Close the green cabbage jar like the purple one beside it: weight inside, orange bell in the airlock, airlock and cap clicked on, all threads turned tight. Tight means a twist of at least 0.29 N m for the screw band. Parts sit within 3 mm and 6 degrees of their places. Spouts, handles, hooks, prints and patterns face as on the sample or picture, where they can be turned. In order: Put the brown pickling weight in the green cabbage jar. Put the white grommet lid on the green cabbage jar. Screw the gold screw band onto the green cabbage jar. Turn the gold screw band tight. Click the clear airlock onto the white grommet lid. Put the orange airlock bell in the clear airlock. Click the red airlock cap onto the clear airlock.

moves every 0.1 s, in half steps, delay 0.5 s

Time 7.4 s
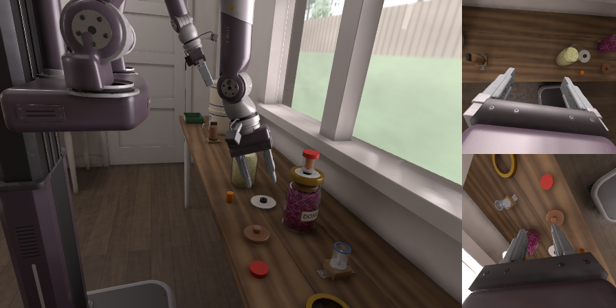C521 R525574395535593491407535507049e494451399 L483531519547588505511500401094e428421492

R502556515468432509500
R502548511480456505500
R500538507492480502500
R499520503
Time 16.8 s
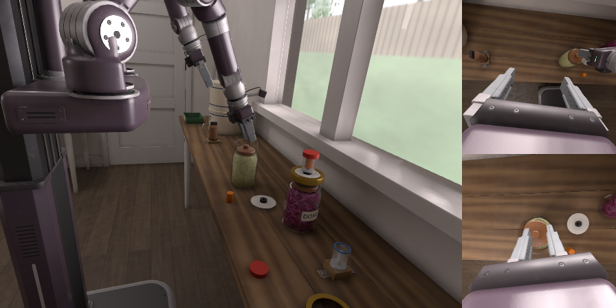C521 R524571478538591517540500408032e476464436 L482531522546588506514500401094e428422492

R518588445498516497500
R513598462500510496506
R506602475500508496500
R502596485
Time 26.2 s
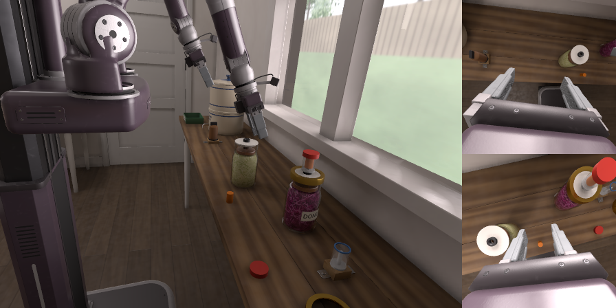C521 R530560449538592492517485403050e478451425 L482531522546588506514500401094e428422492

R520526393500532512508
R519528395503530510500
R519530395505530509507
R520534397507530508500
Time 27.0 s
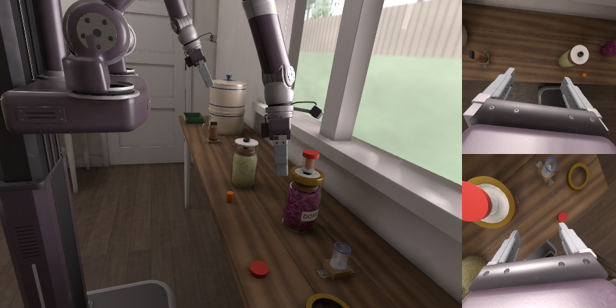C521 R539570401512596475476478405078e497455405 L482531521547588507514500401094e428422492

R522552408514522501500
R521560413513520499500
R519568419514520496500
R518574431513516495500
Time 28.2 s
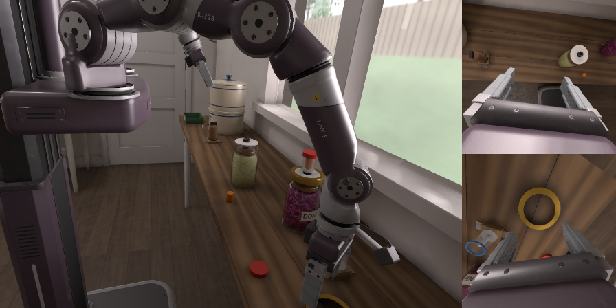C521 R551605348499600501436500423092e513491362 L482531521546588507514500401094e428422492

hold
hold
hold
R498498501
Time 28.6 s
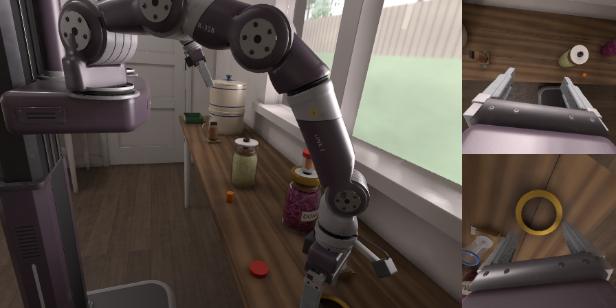C521 R551609348500600500436500423092e513495361 L482531521546588507514500401094e428422492

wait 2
R495510503
R492524502
R495532496
R503532489
R512520486
R519506482
R521498481
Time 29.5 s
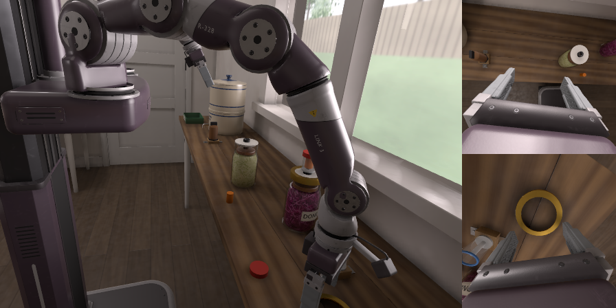C521 R551610348500600500436500423092e513496362 L482531521546588507514500401094e428422492

R517498485
R509498492
hold
hold
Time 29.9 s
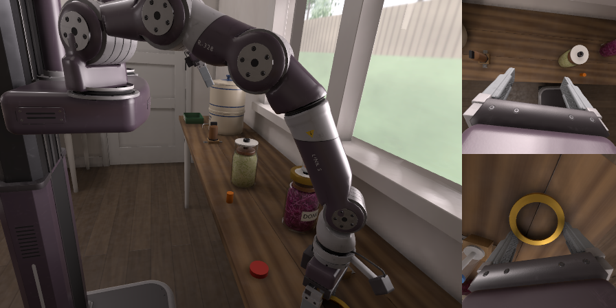C521 R552616346499600500436500423092e513503361 L482531521546588507514500401094e428422492

R498498501500500500490
R498496501500500500490
R498496501500500500490
hold
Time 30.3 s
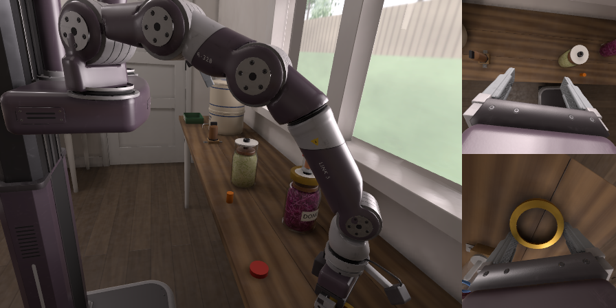C521 R556617343500600500436500423092e513507359 L482531521546588507514500401094e428422492

hold
hold
R497482502
R494462506
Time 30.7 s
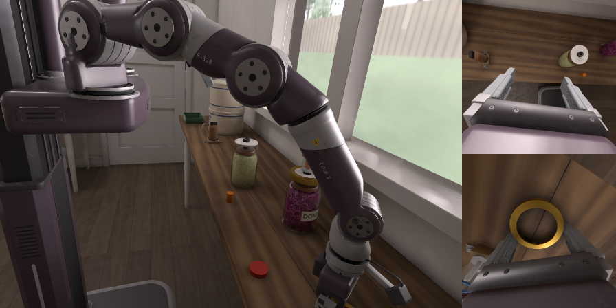C521 R556617342499600500436500423092e513508359 L482531521546588507514500401094e428422492

R485440523500498500500
R476428542500492500500
R468426563500488500500
R462434576501484502500
R459442584501482502500
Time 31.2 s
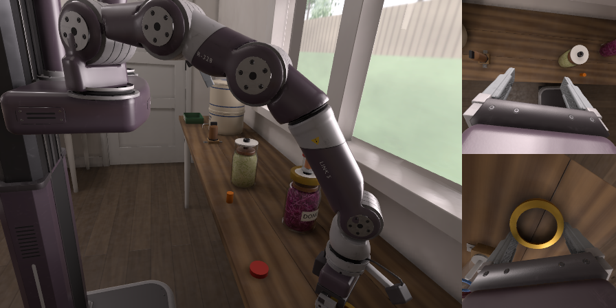C521 R556615343500600500436500423091e513506359 L482531521546588507514500401094e428422492

R459448592501480502500
R459452596501478502500
R460454598501474502500
R462460597501474502500
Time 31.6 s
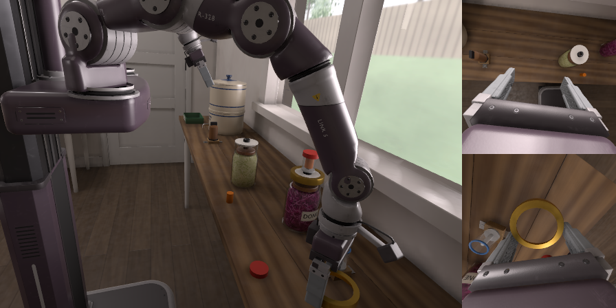C521 R552602351501600500440500420091e513487364 L482531521546588507514500401094e428422492

R465462598501472502500
R466464599501470502500
R467466601503470501500
R468468603503468501500
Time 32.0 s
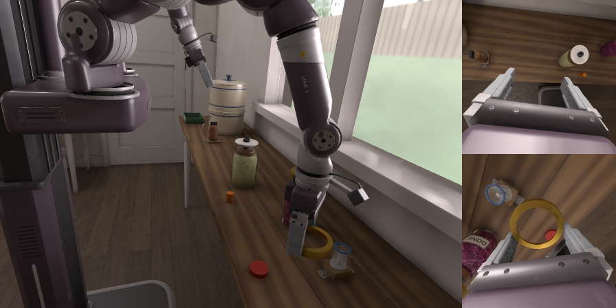C521 R544590370501600500452500412091e510472376 L482531521546588507514500401094e428422492

R470468602501468502500
R472468602501468502500
R473470604503468501500
R474472606503468501500
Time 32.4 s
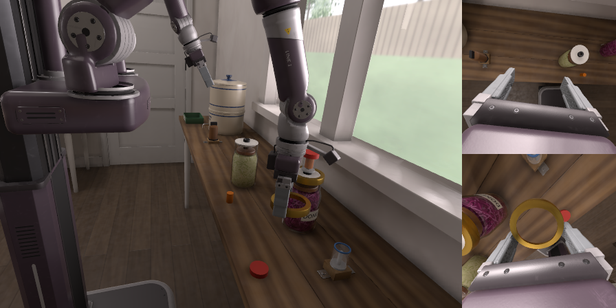C521 R537582391500600499472499404091e506462391 L482531521546588507514500401094e428422492

R474474606501470502500
R479474606503470501500
R480476607503470501500
R482478606503472501500
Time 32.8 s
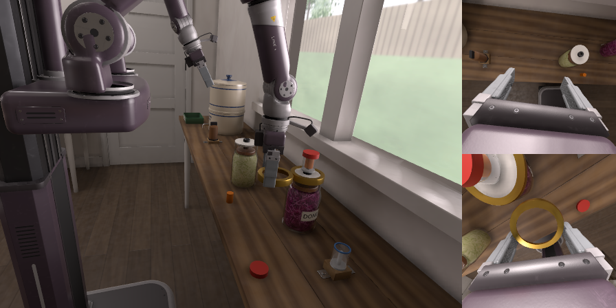C521 R531576414500600499495499400091e499456405 L482531521546588507514500401094e428422492

R483480608503474501500
R485482609503476501500
R488484609501478502500
R491490606501480502500
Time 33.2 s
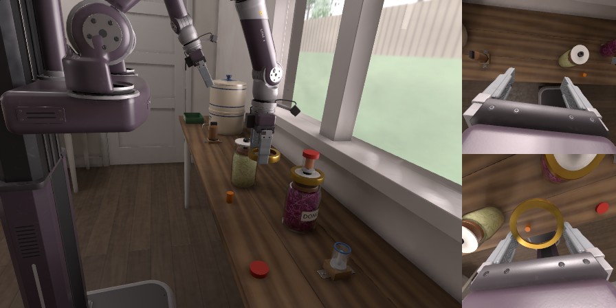C521 R526570436500600499518499402091e493454418 L482531521546588507514500401094e428422492

R492498593502482499500
R495506566502488499500
R498512536503494501500
R500510516
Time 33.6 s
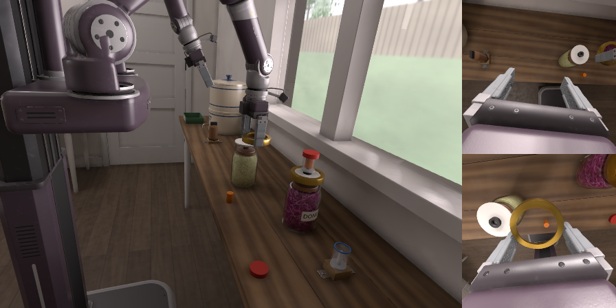C521 R523566459500600500537500407091e488456429 L482531521546588507514500401094e428422492

R500506507502498499500
hold
hold
hold
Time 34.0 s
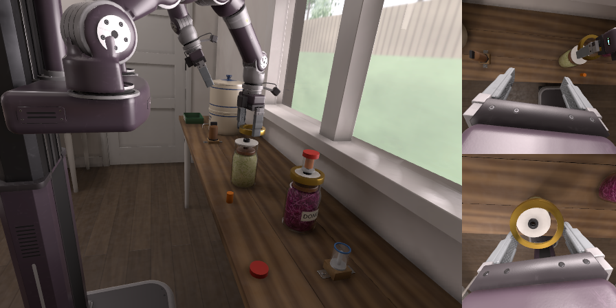C521 R521565479500600499548499412091e485464439 L482531522546588507514500401094e428422492

hold
hold
hold
hold
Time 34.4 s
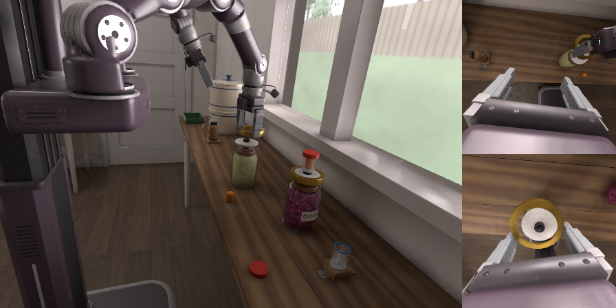C521 R521567482500600500549500413091e486466441 L482531521546588507514500401094e428422492

R500498496
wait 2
R498498497
hold
R497498495
R488500491
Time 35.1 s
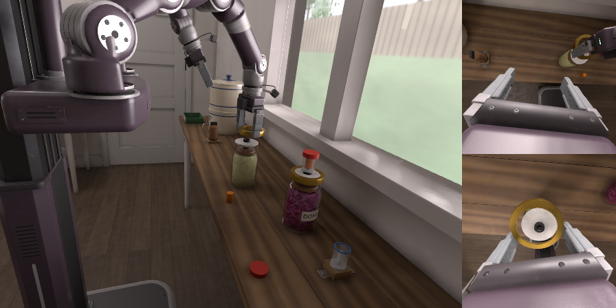C521 R522567482500600500549500413091e486466441 L482531522546588507514500401094e428422492

R479504484
R480512486
R487520489
R492528495
R497528499
R499526498
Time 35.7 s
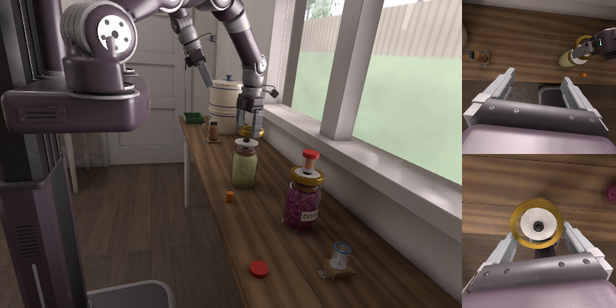C521 R520567481500600500549500413091e485465440 L482531522546588507514500401094e428422492

R498522497
R498512497
hold
hold
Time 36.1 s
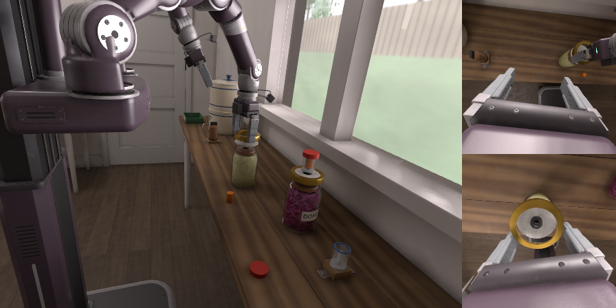C521 R518572479500600500549500413091e485466441 L482531522547588507514500401094e428422492

hold
R497502502500526500500
R496502505500556500500
R496502509500582500500
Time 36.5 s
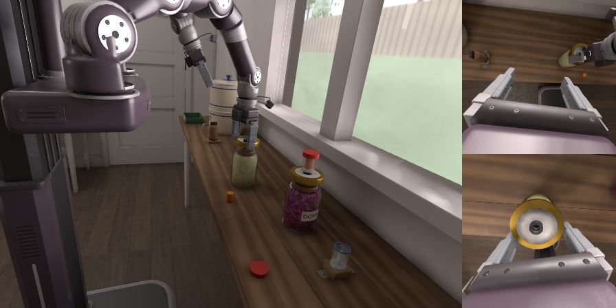C521 R518577479500600500549500413091e486470442 L482531522546588507514500401094e428422492

R497502511500598500500
R500502512498604501500
R502502511498606501500
R503502510498604501500
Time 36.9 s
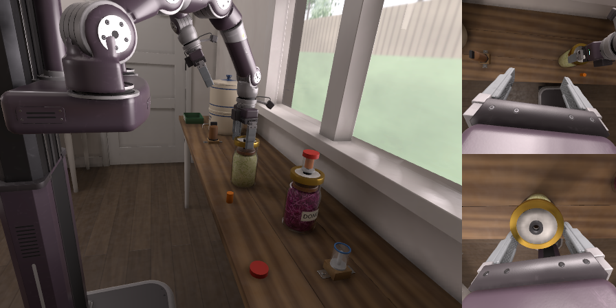C521 R517577480500600500537500407091e485470442 L482531522547588507514500401094e428422492

R507502508499606503500
R509502507499608503500
R509502504499606503500
R512502500499606503500
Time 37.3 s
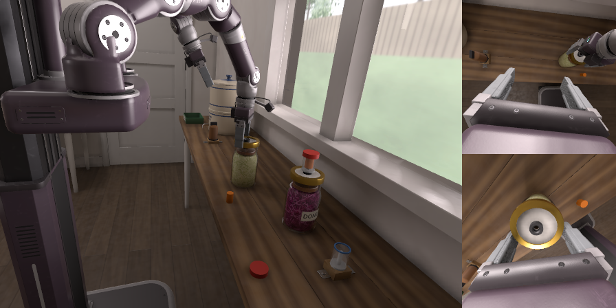C521 R517577483500600501466501406091e485471443 L482531522546588507514500401094e428422492

R511502498499608503500
R511502496499608503500
R511502491500608504500
R510502489500606504500
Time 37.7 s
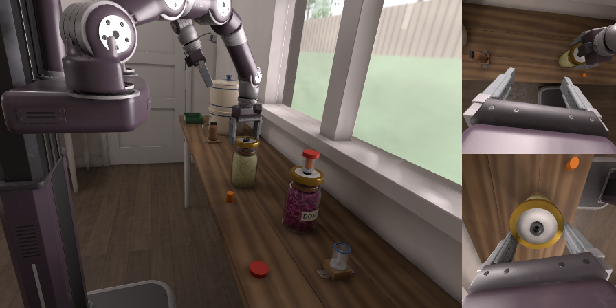C521 R520577485501600501409501458091e485473444 L482531522546588507514500401094e428422492

R507502489500606504500
R505502485500608504500
R502502485502608503500
R500502484502608503500
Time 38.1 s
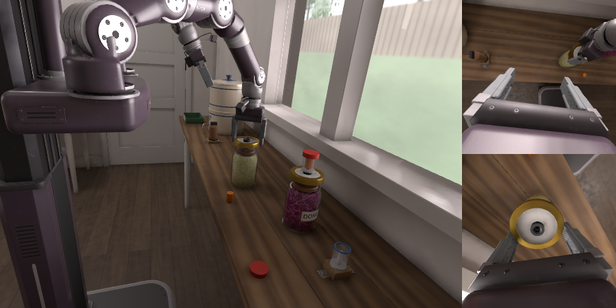C521 R523577485501600500407501536091e487475444 L482531522546588507514500401094e428422492

R497502483501608502500
R494502482501608502500
R491502485501608502500
R489502486501608502500
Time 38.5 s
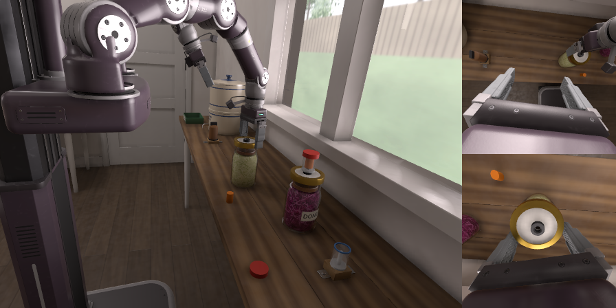C521 R525577483501600499460501592091e488476443 L482531521546588507514500401094e428422492

R486502488501608502500
R485502490500606500500
R484502493500606500500
R484502496500606500500
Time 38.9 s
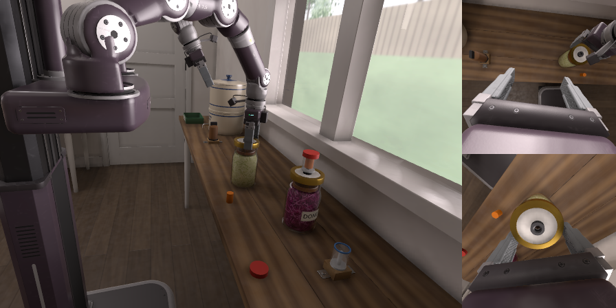C521 R525578479500600500538500592091e489475442 L482531521546588507514500401094e428422492

R483502499498602501500
R486502499498588501500
R489502502499568503510
R493502500501538502500
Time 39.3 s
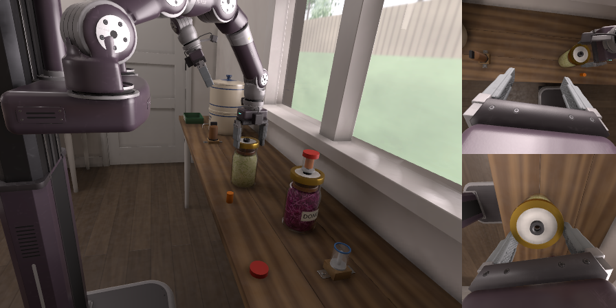C521 R523578477500600500593500537091e489472441 L482531521546588507514500401094e428422492

R496502500500514500500
hold
R499504498
R494504490
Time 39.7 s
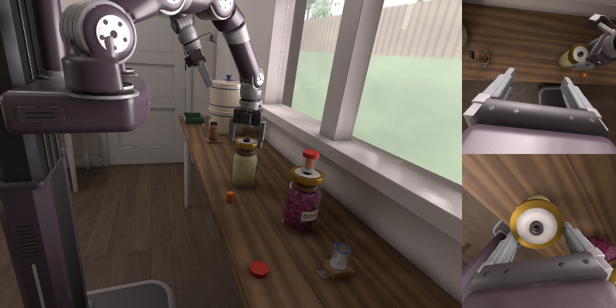C521 R520578477500600500595500468091e487471441 L482531521546588507514500401094e428422492

R492500482500496500500
R498500480500474500500
R508500486500448500500
R518498494500422500500
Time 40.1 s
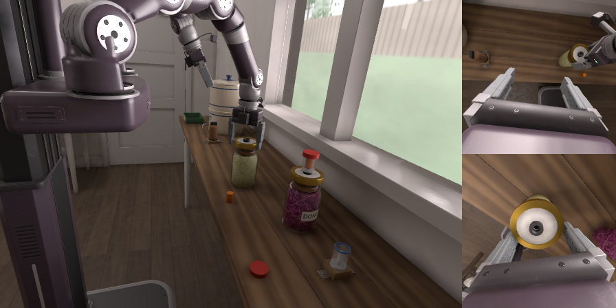C521 R519578477500600500591500458094e487471441 L482531521546588507514500401094e428422492

R522498498500404500500
R522498501503396501500
R522498506503396501500
R519498509502398499500
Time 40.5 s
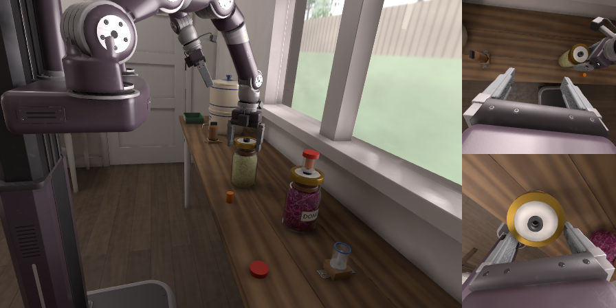C521 R519579474500600500596500471094e487470440 L482531522547588507514500401094e428422492

R515498514502396499500
R514498520502396499500
R511498522502396499500
R503500521502396499500
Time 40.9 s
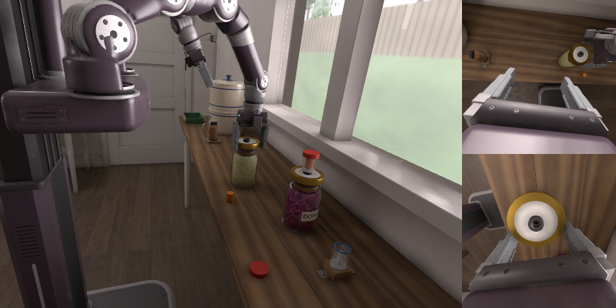C521 R524579475499600500591500541094e489472439 L482531522546588507514500401094e428422492

R499498522502394499500
R494498522502396499500
R492498521502396499500
R485498518502396499500
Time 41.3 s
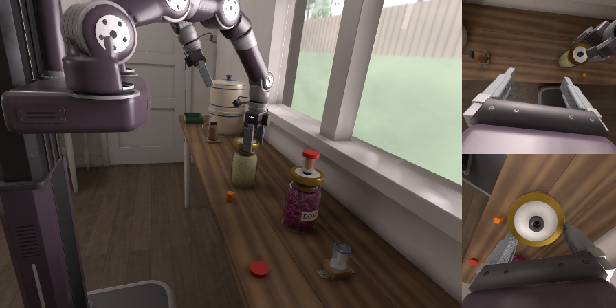C521 R528579479499600500537500593094e491476440 L482531522546588507514500401094e428422492

R481498516502398499500
R483498510502414499500
R485498502500434500500
R487498489500462500500
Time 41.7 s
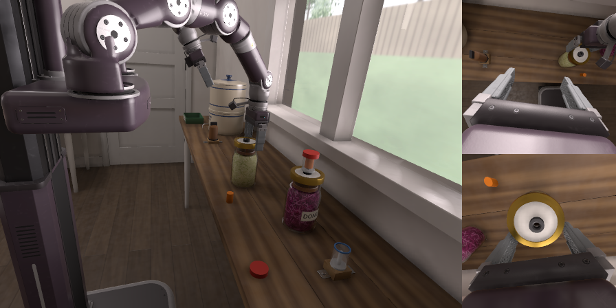C521 R527579484500600500460500591094e490479443 L482531522546588507514500401094e428422492

R488498477
R490498471
R489498474
R493498481
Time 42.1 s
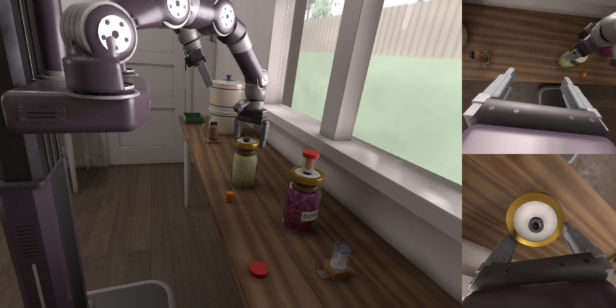C521 R524579487500600500410500544094e488480445 L482531522546588507514500401094e428422492

R496498486500500500460
R498498492500500500460
R498498497500500500460
R498498497500500500490
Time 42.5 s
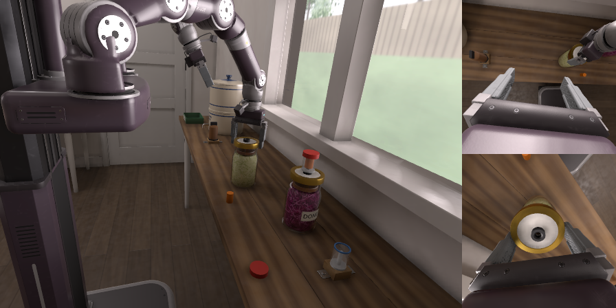C521 R522579483500600500406500534094e487476443 L482531522546588507514500401094e428422492

R498498497500506500490
R498498497500528500490
R498500497500552500500
R498502497498578501500
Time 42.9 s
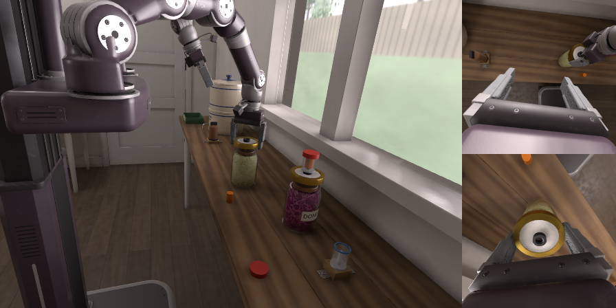C521 R521579481500600500406500534092e487474442 L482531522546588507514500401094e428422492

R498502497498596501500
R498502497498602501500
R498502497498604501500
R498502497498604501500
R498502497498602501500
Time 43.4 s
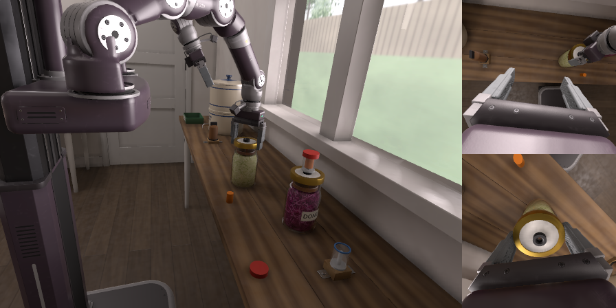C521 R521579481500600501415500552092e487474442 L482531522546588507514500401094e428422492

R498502497499604503500
R498502497499600503500
R498502497499588503500
R498502497498568501500
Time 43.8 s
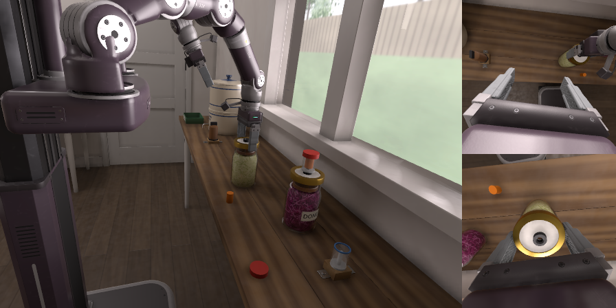C521 R521579481500600501474499596092e487474442 L482531522546588507514500401094e428422492

R498502497498538501500
hold
hold
R498502497499502503500
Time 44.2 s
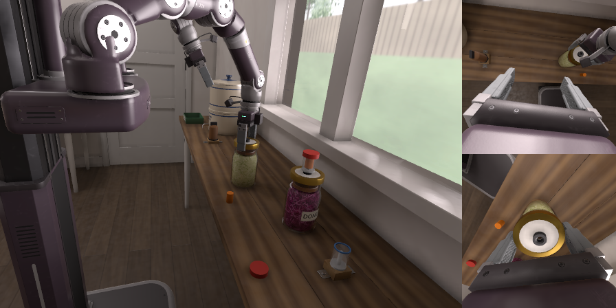C521 R521579481501600501548499588092e487474442 L482531522547588507514500401094e428422492

R498508497499512503500
R498512497499524503500
R498516497498530504500
R498518497498532504500
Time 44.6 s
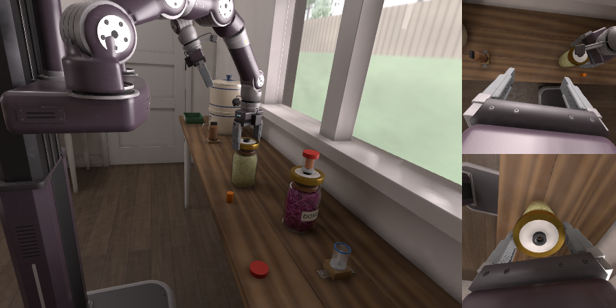C521 R521579481501600501574499568092e487474442 L482531522547588507514500401094e428422492

R498520497499532503500
R498520497499530503500
R498518497498530501500
R497516495498530501500
